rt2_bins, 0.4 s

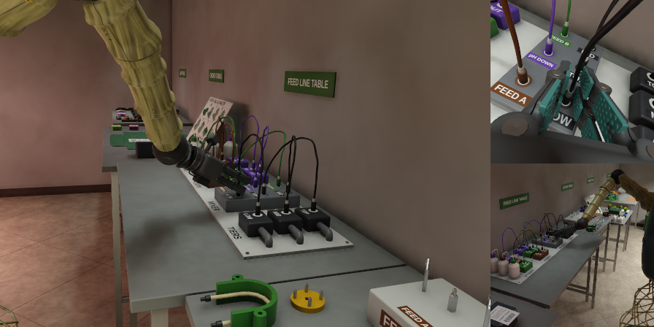R 790 -377 83, 87 -1 -49, -1 -100 0, 16. Camera 215 -1279 378, 54 82 -22, 84 -54 4

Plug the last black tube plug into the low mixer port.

0 125 129 129 128 128 128 209
